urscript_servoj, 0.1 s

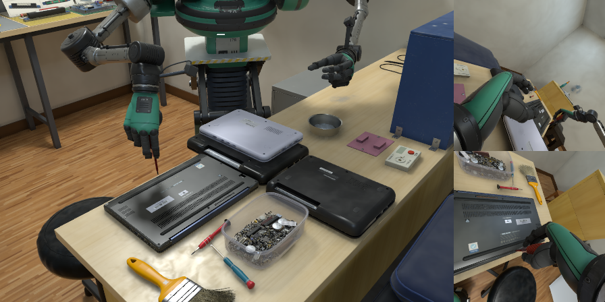R joints 48 48 -43 107 39 -86 46, 529 -233 94, -17 -5 -98, 98 -11 -16, 10, tips 16 32 124, 24 58 125, 7 56 125, -10 43 56, -22 42 51. L joints -66 59 31 138 41 22 95, 363 211 207, 37 -93 -2, -93 -36 -3, 42, tips 15 -18 124, 23 -75 126, 6 -75 125, -10 -40 66, -21 -39 60. Torso joints 228. Base. Camera 1373 -137 584, -85 8 -51, 11 99 -2
servoj([0.8360, 0.8426, -0.7581, 1.8699, 0.6739, -1.5039, 0.7977]) # right
rq_move(229) # right
set_thumb([0.016, 0.032, 0.124]) # right
set_index([0.024, 0.058, 0.125]) # right
set_middle([0.007, 0.056, 0.125]) # right
set_ring([-0.010, 0.043, 0.056]) # right
set_little([-0.022, 0.042, 0.051]) # right
servoj([-1.1556, 1.0224, 0.5470, 2.4007, 0.7167, 0.3873, 1.6548]) # left
rq_move(144) # left
set_thumb([0.015, -0.018, 0.124]) # left
set_index([0.023, -0.075, 0.126]) # left
set_middle([0.006, -0.075, 0.125]) # left
set_ring([-0.010, -0.040, 0.066]) # left
set_little([-0.021, -0.039, 0.060]) # left
set_torso([0.228])
set_base([0.000, 0.000, 0.0000])

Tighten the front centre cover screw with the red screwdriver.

servoj([0.8448, 0.9271, -0.7618, 1.8419, 0.9289, -1.2831, 0.2766]) # right
rq_move(253) # right
set_thumb([0.018, 0.049, 0.119]) # right
set_index([0.022, 0.049, 0.121]) # right
set_middle([0.006, 0.053, 0.124]) # right
set_ring([-0.010, 0.044, 0.056]) # right
set_little([-0.021, 0.042, 0.050]) # right
servoj([-1.1540, 1.0235, 0.5443, 2.3985, 0.7171, 0.3880, 1.6542]) # left
rq_move(143) # left
set_thumb([0.015, -0.018, 0.125]) # left
set_ring([-0.010, -0.041, 0.066]) # left
